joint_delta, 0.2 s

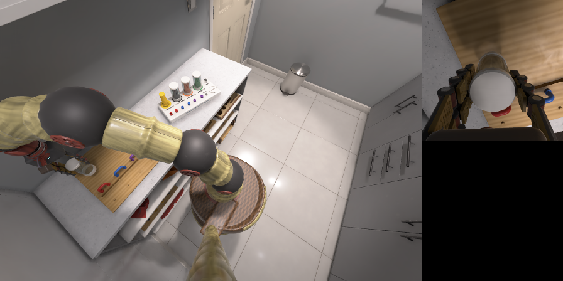R joints -27 26 22 70 0 61 44, 637 315 130, 0 0 -100, -29 -96 0, 54. Torso joints 174. Base. Camera 14 143 794, 25 -38 -89, -83 -55 1

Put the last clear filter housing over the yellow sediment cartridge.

R525472502521500506410491 B500500500
